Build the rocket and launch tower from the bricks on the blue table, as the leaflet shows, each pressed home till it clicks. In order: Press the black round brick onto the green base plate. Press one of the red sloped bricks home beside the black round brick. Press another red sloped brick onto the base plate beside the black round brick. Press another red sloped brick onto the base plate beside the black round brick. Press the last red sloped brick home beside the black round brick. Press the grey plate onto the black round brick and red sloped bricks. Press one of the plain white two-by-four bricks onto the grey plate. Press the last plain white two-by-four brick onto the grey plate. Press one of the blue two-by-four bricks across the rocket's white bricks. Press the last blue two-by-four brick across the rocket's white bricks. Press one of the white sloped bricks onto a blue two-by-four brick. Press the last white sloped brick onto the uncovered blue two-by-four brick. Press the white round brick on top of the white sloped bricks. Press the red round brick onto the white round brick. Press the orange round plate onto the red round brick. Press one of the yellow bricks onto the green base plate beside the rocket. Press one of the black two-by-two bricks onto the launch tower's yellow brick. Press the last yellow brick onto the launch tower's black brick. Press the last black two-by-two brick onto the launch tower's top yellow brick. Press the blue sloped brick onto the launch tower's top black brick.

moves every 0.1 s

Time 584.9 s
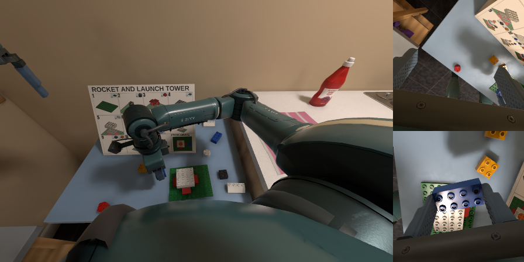C546 R469604307500600502461498592062e539560338 L390545319500600500586500550110e389511246 E470546

R546508495499522499500e542496503
R531512496500515499500
R518514497500509499500
R508510499
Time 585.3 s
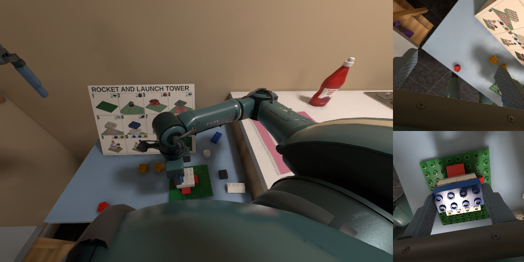C546 R486608305501600502487498599062e551561338 L390545319499600500586500550110e389511246 E470546

R503504500
hold
hold
R500501500
R500503500
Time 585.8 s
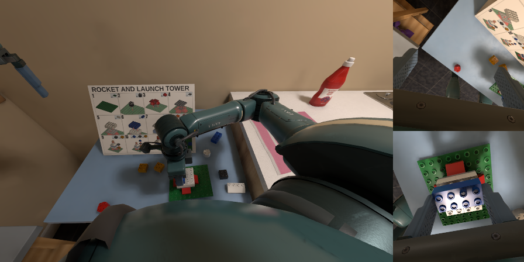C546 R487609305501600502488498599062e552561338 L390545319499600500586500550110e389511246 E470546

R500504500
R500505500
R500505500
R500506500
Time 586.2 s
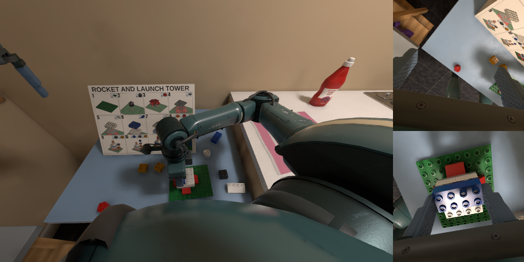C546 R487611306501600502488498599062e553562338 L390545319499600500586500550110e389511246 E470546

R500508500
R501512499
R502515499
R502515499
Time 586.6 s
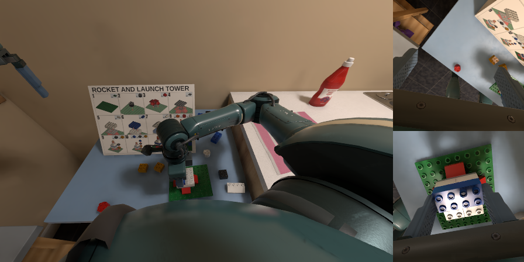C546 R486612306501600502488498599063e553563338 L390545319499600500587500550110e389511247 E470546

R501509499
R500502500
R500501500
R500500500
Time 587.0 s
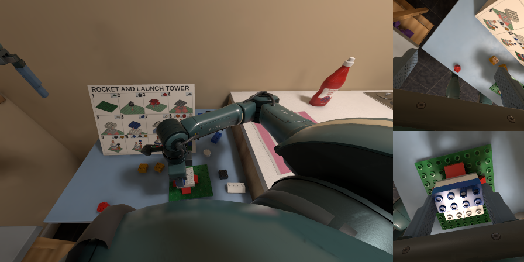C546 R486612306500600502488498599062e553562338 L390545319499600500586500550110e389511246 E470546

hold
hold
R500500499500500500514
R501500499500500500512
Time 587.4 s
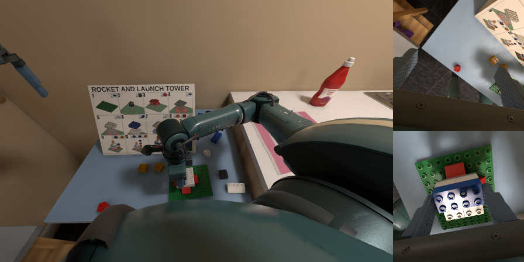C546 R487612305500600502488498599069e553563338 L390545319499600500586500550110e389511246 E470546

hold
R500500501
R499499501
R500489501
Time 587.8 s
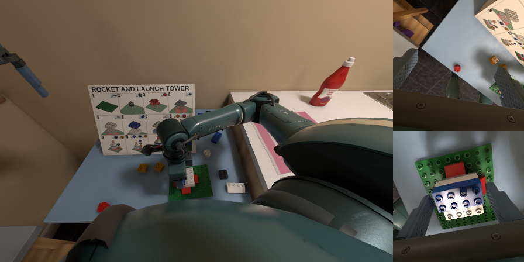C546 R487612306501600502488498599074e553562338 L390545319499600500587500550110e389511246 E470546

R502477503500502500500
R509468512500506500500
R517466524500511499506
R525468536499515499500
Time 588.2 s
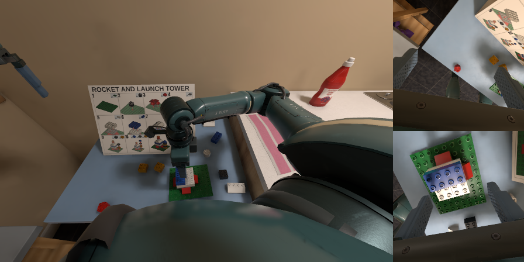C546 R491599312501600502499498600080e557556339 L390545319499600500586500550110e389511246 E470546

R530473543499518500506
R533480547500519500500
R535485549500519500500
R536490551500518500500
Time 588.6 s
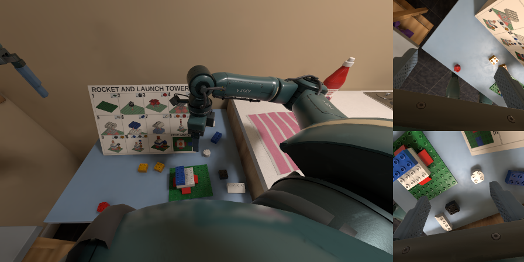C546 R505590332501600501525499597085e576549336 L390545319499600500587500550110e389511246 E470546

R536496551500517500500
R535505550500516499500
R534514549500515499504
R530527543501513500500
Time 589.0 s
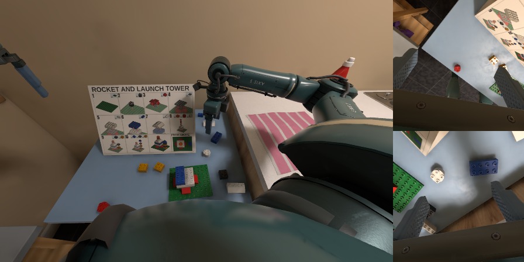C546 R520593352501600500547500588089e589548330 L390545319499600500586500550110e389511246 E470546

R526539536501510500497
R518547525501507500500e507507494
R510547515501504500500e502508497
R504539507
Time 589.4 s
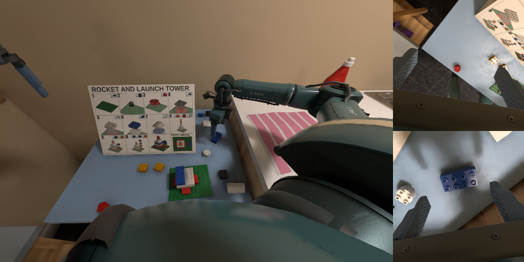C546 R527612362501600500555499584086e592550327 L390545319499600500586500550110e389511246 E470546

R501528502500500500500
R500514500
R500505499
hold
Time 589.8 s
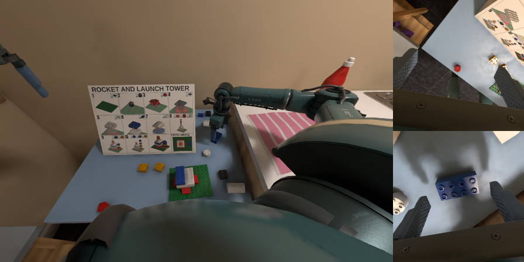C546 R527617362501600500554499584086e592552327 L390545319499600500586500550110e389511246 E470546

R499500500
R499502500
R499511500
R500520499500500500490
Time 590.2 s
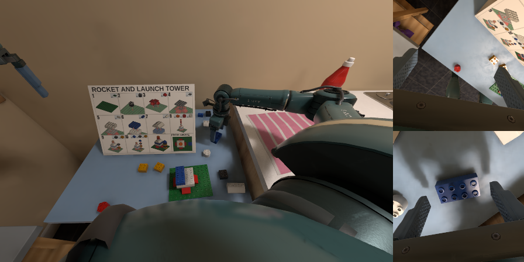C546 R527620362501600500554499584085e591553327 L390545319499600500586500550110e389511246 E470546

R500519499
R500513499
R500506500
hold
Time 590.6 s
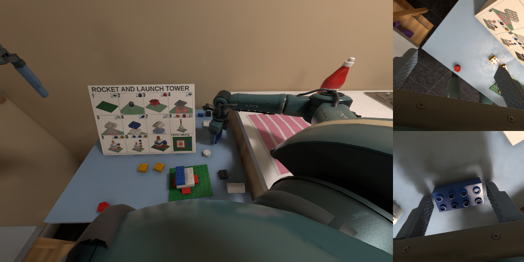C546 R527625362501600500554499584076e591555327 L390545319499600500587500550110e389511246 E470546

hold
R500500500500500500476
hold
hold
hold
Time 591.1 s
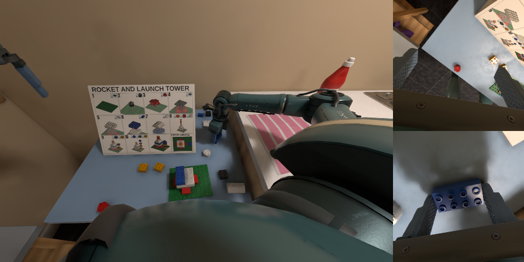C546 R527625362501600500554499584063e591555327 L390545319499600500587500550110e389511246 E470546

hold
hold
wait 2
R500490497500499500500
R500480493500496500500
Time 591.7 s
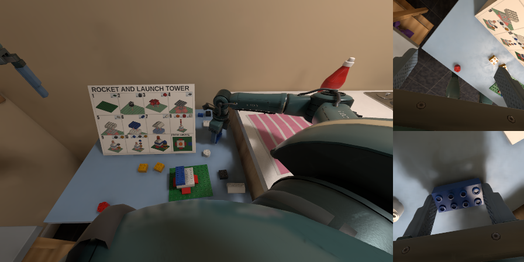C546 R527624361501600500554499584062e591555327 L390545319499600500586500550110e389511246 E470546

R500476480500490500500
R500478466500484500500
R498481456500480500500
R495483451500478500500
